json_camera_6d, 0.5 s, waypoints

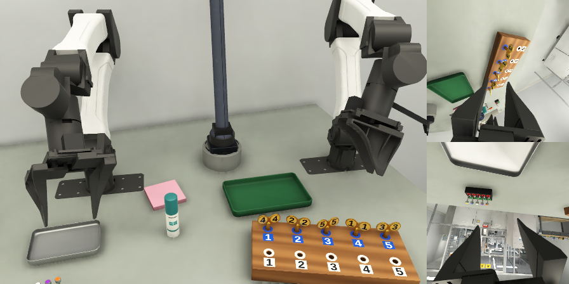R -240 124 638, 24 93 -27, 84 -5 55, 75. L 310 50 722, -33 94 2, 4 3 -100, 37. Camera 557, 0 -85 -52
{"right": {"position": [-0.240, 0.124, 0.638], "rotation": [-0.495, 0.357, 0.792, 0.836, -0.053, 0.546], "gripper": 0.075}, "left": {"position": [0.310, 0.050, 0.722], "rotation": [0.941, 0.334, 0.048, 0.040, 0.030, -0.999], "gripper": 0.037}}

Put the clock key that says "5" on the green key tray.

{"right": {"position": [-0.240, 0.124, 0.638], "rotation": [-0.495, 0.357, 0.792, 0.836, -0.053, 0.546], "gripper": 0.075}, "left": {"position": [0.265, 0.095, 0.690], "rotation": [0.792, 0.422, 0.442, 0.249, 0.438, -0.864], "gripper": 0.028}}
